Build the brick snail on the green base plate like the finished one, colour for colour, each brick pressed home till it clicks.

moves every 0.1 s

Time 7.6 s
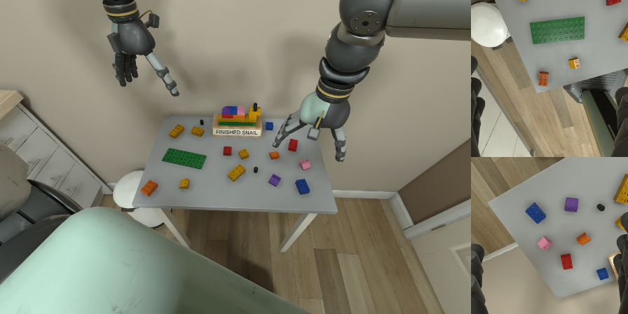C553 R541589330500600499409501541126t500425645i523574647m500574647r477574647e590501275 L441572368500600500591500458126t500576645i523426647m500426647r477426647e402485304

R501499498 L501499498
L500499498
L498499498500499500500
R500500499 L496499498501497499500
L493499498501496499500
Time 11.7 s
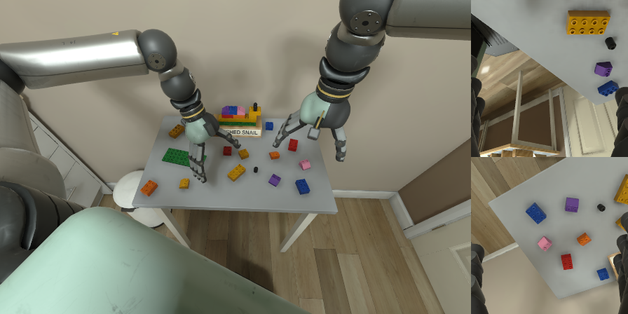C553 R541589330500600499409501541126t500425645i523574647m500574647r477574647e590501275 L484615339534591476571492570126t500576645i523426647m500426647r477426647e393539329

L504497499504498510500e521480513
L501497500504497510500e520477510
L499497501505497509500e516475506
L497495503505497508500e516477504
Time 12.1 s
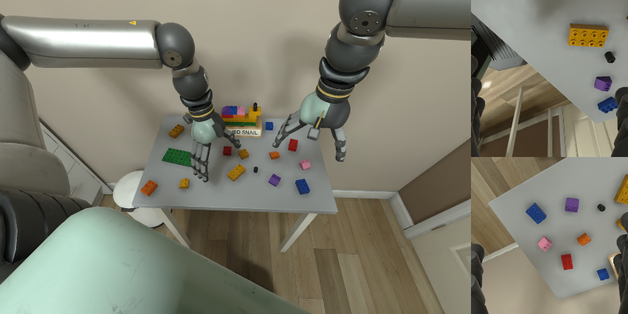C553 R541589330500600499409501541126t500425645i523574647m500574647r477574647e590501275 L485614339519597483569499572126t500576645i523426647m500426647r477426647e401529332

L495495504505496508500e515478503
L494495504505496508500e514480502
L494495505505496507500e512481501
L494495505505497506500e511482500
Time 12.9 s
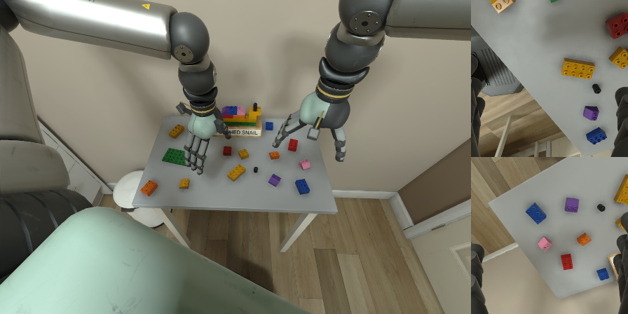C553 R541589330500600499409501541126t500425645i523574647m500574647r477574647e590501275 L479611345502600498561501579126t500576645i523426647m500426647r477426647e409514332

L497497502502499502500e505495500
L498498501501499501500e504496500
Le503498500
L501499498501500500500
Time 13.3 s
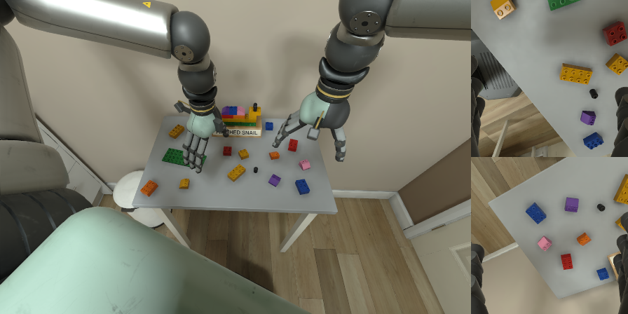C553 R541589330500600499409501541126t500425645i523574647m500574647r477574647e590501275 L478611346500600499560500580126t500576645i523426647m500426647r477426647e410512332

L501499498
hold
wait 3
L501498498
hold
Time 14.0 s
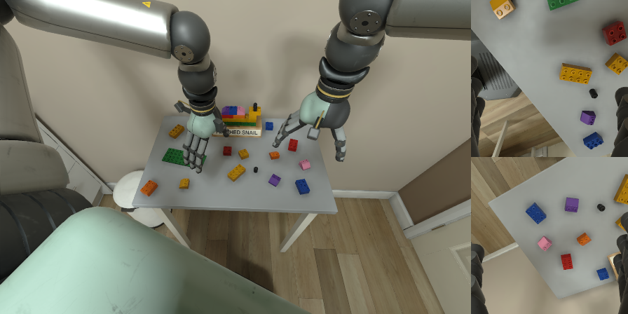C553 R541589330500600499409501541126t500425645i523574647m500574647r477574647e590501275 L478610345500600500560500580126t500576645i523426647m500426647r477426647e410512332

hold
L500499498
B501502504
B502505515
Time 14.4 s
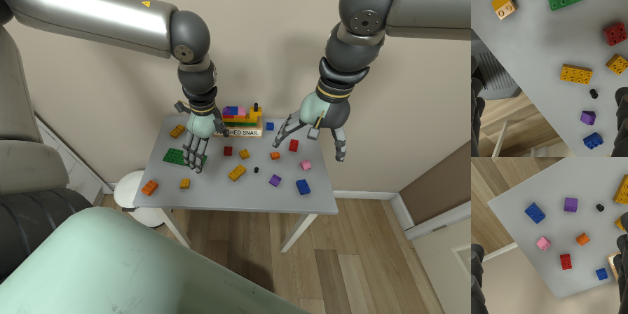C553 R541589330500600499409500541126t500425645i523574647m500574647r477574647e590501275 L478610345500600500560500580126t500576645i523426647m500426647r477426647e410512332

B504510528
B507515541
B508519552
B509522561
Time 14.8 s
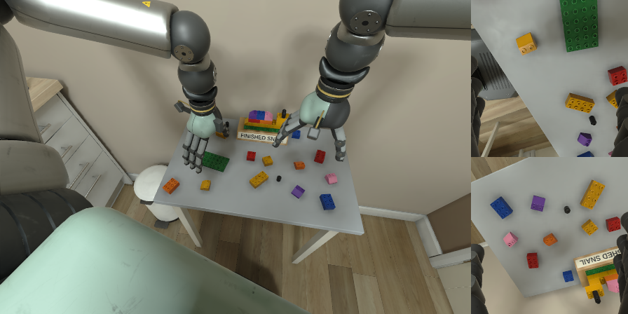C553 R541589330500600499409500541126t500425645i523574647m500574647r477574647e592501272 L478610345500600500560500580126t500576645i523426647m500426647r477426647e413512332

B510525566
B510526571
B510527573
B510526572
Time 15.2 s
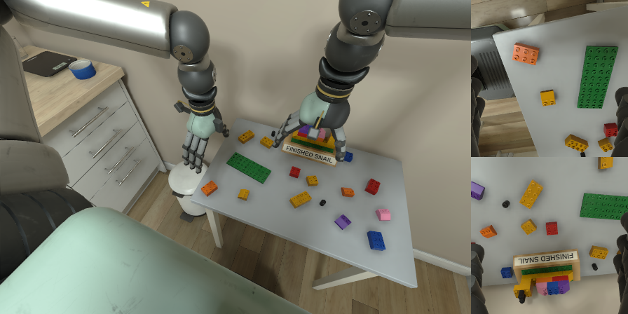C553 R541589329500600499409501541126t500425645i523574647m500574647r477574647e592501271 L478610345500600500560500580126t500576645i523426647m500426647r477426647e414512332

B510525569
B509524565
B509521557
B507517547
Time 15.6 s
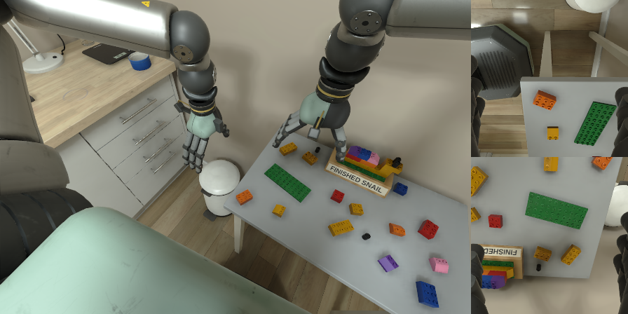C553 R541589329501600499409501541126t500425645i523574647m500574647r477574647e592501272 L478610345501600500560500580126t500576645i523426647m500426647r477426647e413512332

B505512534
B503507521
B502503509
hold
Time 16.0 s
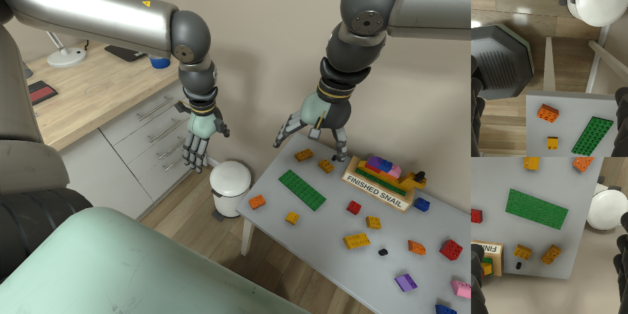C553 R542589329501600499409501541126t500425645i523574647m500574647r477574647e591501275 L479610345500600500560500580126t500576645i523426647m500426647r477426647e411512331

hold
hold
hold
hold
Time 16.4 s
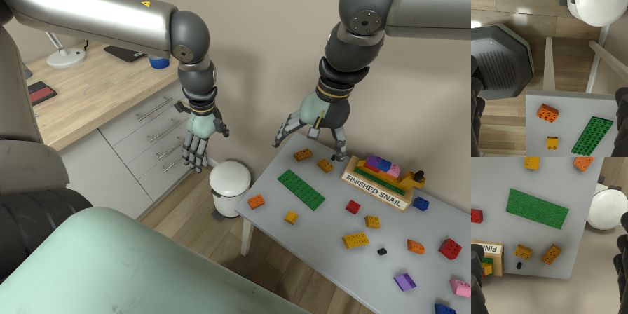C553 R541589330500600499409501541126t500425645i523574647m500574647r477574647e590501275 L478610345500600500560500580126t500576645i523426647m500426647r477426647e410512332

Li500495498r500495498
Li500487494r500487494
Li500481490r500481490
Li500485491r500485491
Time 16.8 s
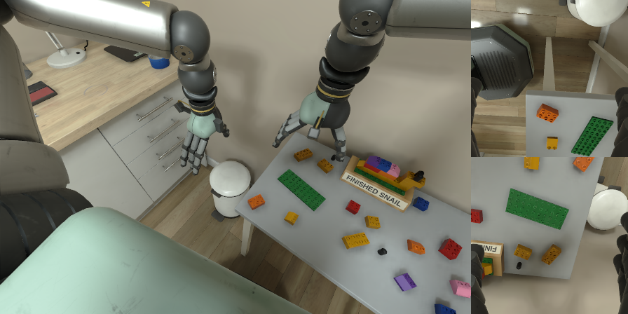C553 R541589330500600499409501541126t500425645i523574647m500574647r477574647e590501275 L478610345500600500560500580126t500576645i523411640m500426647r477411640e410512332

Li500487491r500487491
Li500488491r500488491
hold
hold
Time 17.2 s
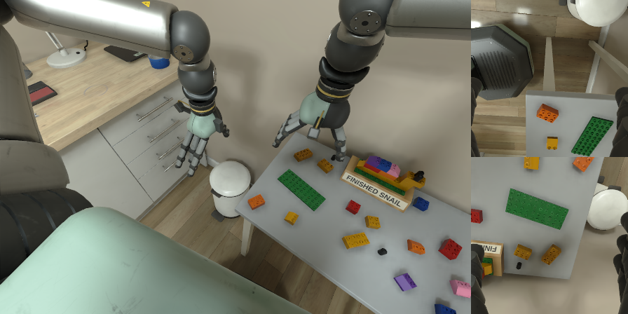C553 R541589330500600499409501541126t500425645i523574647m500574647r477574647e590501275 L478610345500600500560500580126t500576645i523398630m500426647r477398629e410512332

hold
Ri500505498r500505498
Ri500514493r500514493
Ri500523487r500523487
hold
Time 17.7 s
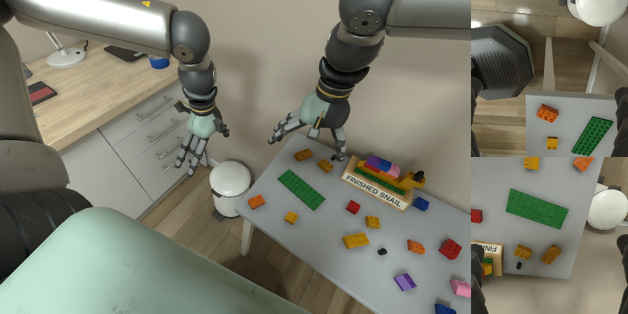C553 R541589330500600499409501541126t500425645i523587641m500574647r477587641e590501275 L478610345500600500560500580126t500576645i523398629m500426647r477398629e410512332

Ri500513491r500513491
Ri500509493r500509493
hold
hold
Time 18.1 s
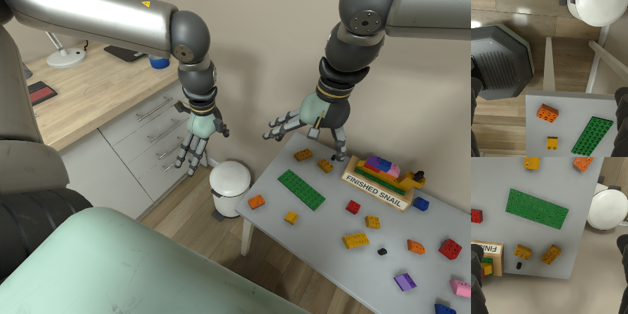C553 R541589330500600499409501541126t500424645i523602629m500574647r477602629e590501275 L478610345500600500560500580126t500576645i523398629m500426647r477398629e410512331

R507505493500498500500t500502500m500499500e504498496 L506501496t500498500m500502500
R513512488500494500500t500505500m500495500e509496491 L512503492t500495500m500505500
R517516485501487501500t500508500m500492500e514498490 L518506488t500492500m500508500
R519518483501480501500t500510500m500490500 L522508485t500490500m500510500
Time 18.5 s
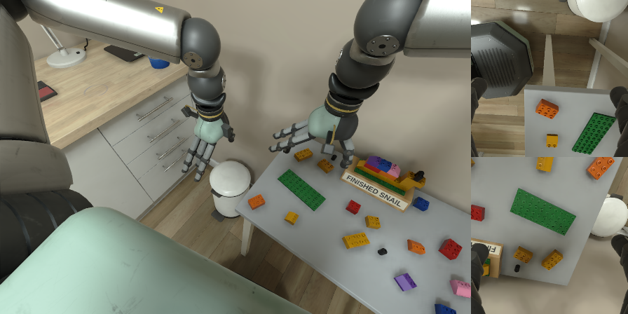C553 R547595325500600500404500528119t500431645i523603629m500567647r477603629e594500272 L484613342500600500560500580118t500569645i523398629m500433647r477398629e415512334

R519518483500476500500t500510500m500490500 L525509484t500490500m500510500
R517518484500474500500t500509500m500490500 L526510484t500491500m500511500
R515516485500474500500t500507499m500489499e516508493 L525509485499500500500t500493500m500511500
R516516485500474500500t500506499m500489499 L525509484t500494500m500511500
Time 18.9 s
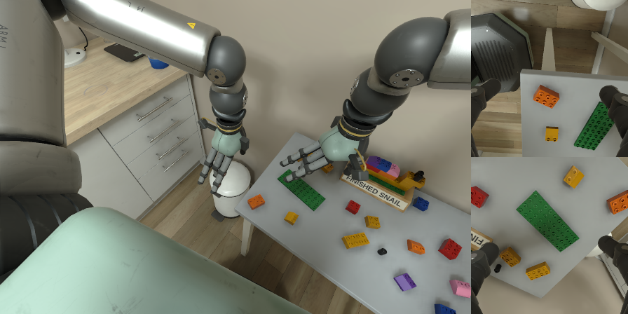C553 R554603318500600500401500488095t500441645i523603629m500554647r477603629e601502268 L495617335500600499560501580095t500559646i523398629m500447647r477398629e427512338

R516516485500474500500t500506500m500489500 L526509483t500494499m500511500
R516516485500474500500t500507500m500490500 L526510483500500500500t500493499m500511500
R516516485500474501500t500508500m500489500 L526510484t500492499m500511500e534502504
R516516485500474501500t500509500m500489500 L525509485t500492500m500510500
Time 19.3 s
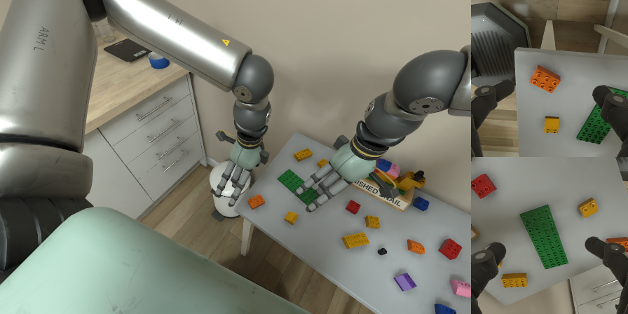C553 R561610312499600499413499451075t500448645i523603629m500541646r477603629e608504264 L506622329500600499560501580074t500551645i523398629m500460647r477398629e441513341

R516516485500474500500t500509500m500495500 L525509484500500500500t500491500m500505500
R515516485500474500500t500509500m500496500 L525510483t500491500m500504500
R515515486500474500500t500509500e508503493 L525509484499500500500t500491500
R515516485500474500500t500509499e508504494 L525509485t500491500
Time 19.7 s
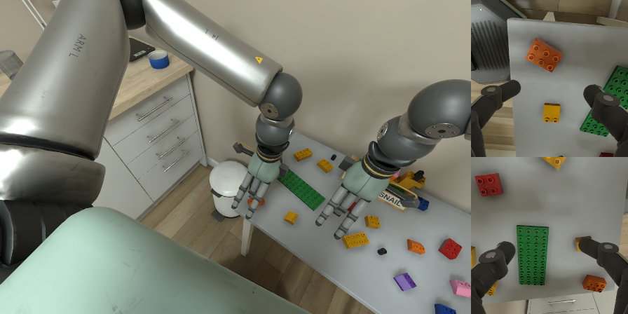C553 R568618306499600499439498421061t500458645i523603629m500536646r477603629e612507260 L518626322499600498560502580060t500542645i523398629m500464647r477398629e455516341

R515516486500474500500t500501499m500493499e512510493 L525510485t500494499i500501501m500513497r500501501
R515516485500474500500t500511498i500497502m500477495r500497502e515518493 L525510484500500500500t500500499i500500499m500501500r500500499
R515516485500474500500t500502500i500499500m500501500r500499500e517519491 L524510484t500498500m500498500
R516516485500474500500t500502500i500501499r500501499e514518492 L525509484i500499499r500499499
